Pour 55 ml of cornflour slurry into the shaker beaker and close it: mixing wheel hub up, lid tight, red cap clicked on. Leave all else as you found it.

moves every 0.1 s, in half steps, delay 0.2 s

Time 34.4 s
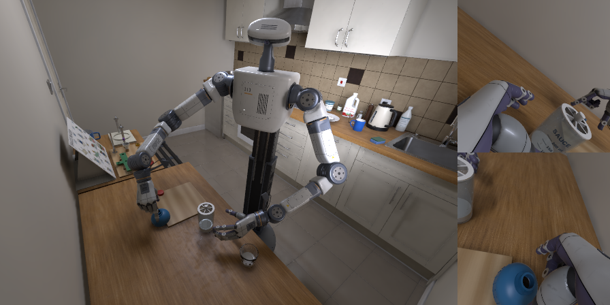C530 R431671416516598511526507404069t515489623i515604624m506543577r490540567l479539560e427607512 L503670401412525541542500591096t515509624i521397625m504396625r488396621l472398603e622631440

Ri502501500m499553520r499558531l491562531
Rm500527502r500539507l492555507
Rm500511499r500520498l498531493
Rr500511498
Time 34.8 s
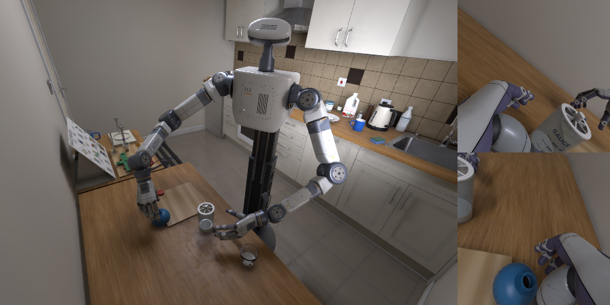C530 R431671416516598511526507404096t515488623i520606624m504596627r487586623l474573610e427607512 L503669401412525541542500591096t515509624i521397625m504396625r488396621l472398603e622631440

R501510501t500501500i500498500m500501500r500505499l501503498 L490504504
R504528504 L473512512
R507544504r500499500 L457518519
R507550504 L450520523
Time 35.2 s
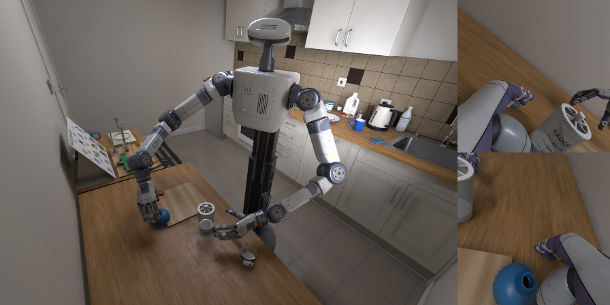C530 R431672416516598511526507404096t515489623i521605624m504606625r488606622l472603603e428607512 L502670402412525541542500591096t515509624i521397625m504396625r488396621l472398603e622631440

R508548506l500499501 L450522523
R506542506 L456520521
R506530503l501500500 L462518518
R504516501l500501500 L463514516
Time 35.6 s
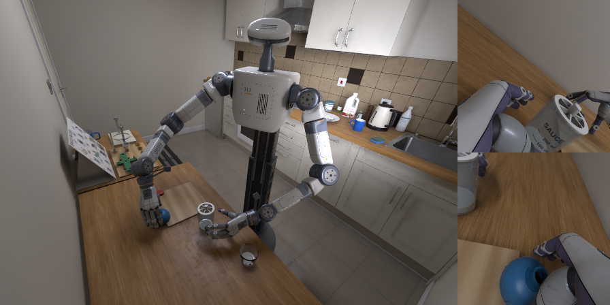C530 R432680417517598511526507404096t515489623i520600626m504604625r488605622l472603603e430611511 L494673405412524541542500591096t515509624i521397625m504396625r488396621l472398603e614635442

L472512514
hold
hold
hold
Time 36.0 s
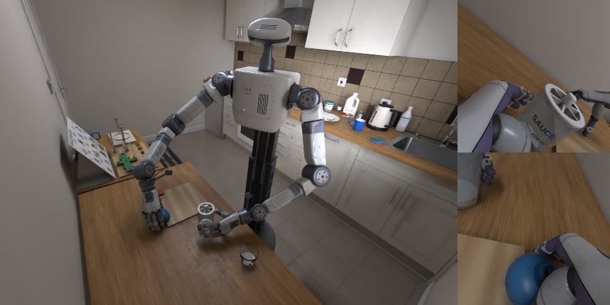C530 R433685417517598511526507404096t515489623i520600626m504604625r488605622l472603603e432613511 L486677409412524541543500590096t515509624i521397625m504396625r488396621l472398603e607638444

hold
L500500500t501492500i500498499m500508500
Lt503480501i501504501m500521500
Lt504467501i501521504m499518501
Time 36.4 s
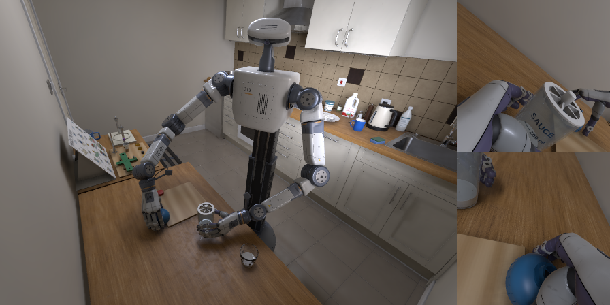C530 R433685417516598511526507404096t515489623i520600626m504604625r488605622l472603603e432613511 L486677409412524541542500591096t515509624i521397625m504396625r488396621l472398603e607638445

Lt504464501i502521504m498511504
Lt503470500i501521502m498509504
Lt502467497i501522500m498510503
Lt502460494i501522501m498511503
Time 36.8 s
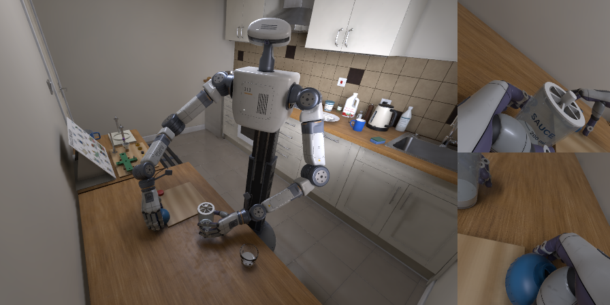C530 R433685417516598511526507404096t515489623i520600626m504604625r488605622l472603603e432613511 L486677409412525541542500591063t518490626i522410628m503413627r488396621l472398603e607638445

Li501522500m499513501
Lt501460494
Lm501514499
Li499522500
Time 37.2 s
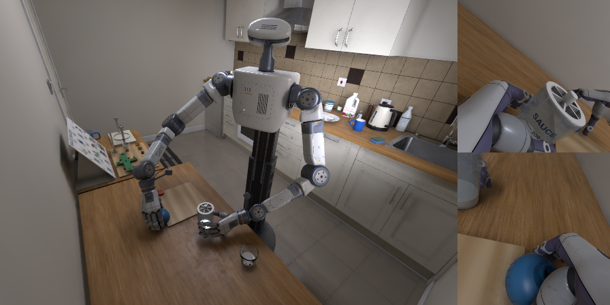C530 R433685417516598511526507404096t515489623i520600626m504604625r488605622l472603603e432613511 L486677409412525541542500591060t519487628i525411629m501413632r488396621l472398603e607638445

hold
hold
hold
Rt500509501i501500499m500495500r500495500l500498501
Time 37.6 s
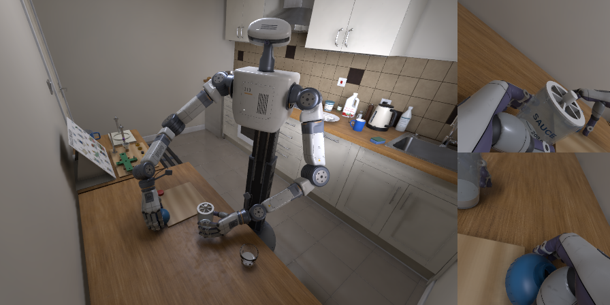C530 R433685417516598511526507404096t515489623i520600626m504604625r488605622l472603603e432613511 L486677409412524541542500591060t518488628i526412629m501413632r488396621l472398603e607638445

hold
Rt500508501m500495500
Rt500506500m500495500r500495500
Rt500501500i500507498m500495500
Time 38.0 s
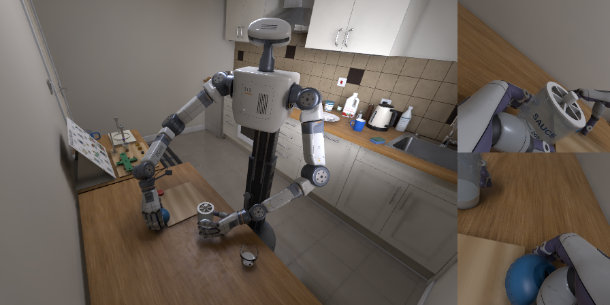C530 R433685417516598511526507404088t515496624i521597627m504600625r488601622l472602604e432613511 L486677409412525541542500591060t518488628i526412629m502413632r488396621l472398603e607638445

Ri500508498m500495500r500495500l500503498
Rm500495500r500495500
Rm500495500r500495500
Rm500495500r500495500
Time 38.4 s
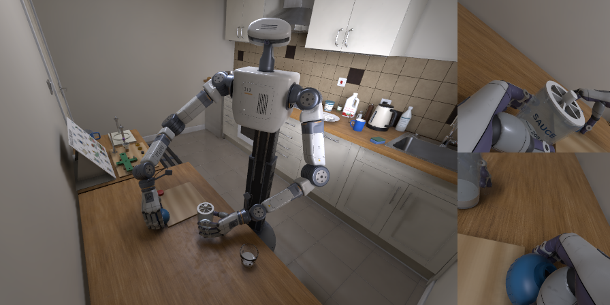C530 R433685417516598511526507404084t515499624i521600626m504595625r488596622l472602604e432613511 L486677409412525541542500591060t518488628i526412629m502413632r488396621l472398603e607638445

Rt500512501i500495501m500498500r499500500
Rt501533499i499485504m500494500r500501500l500499501
Rt503551492i499475504m500488499r500502500l500498502
R499486499500498500500t502550489i499475502m501481498
